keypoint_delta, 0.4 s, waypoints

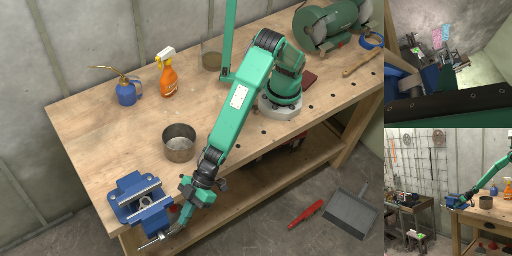R -26 1044 478, -43 68 -60, 62 -27 -74, 0. Camera 1119, 0 78 62, 100 0 0

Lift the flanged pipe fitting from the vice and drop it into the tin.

R481396491542548552518538537
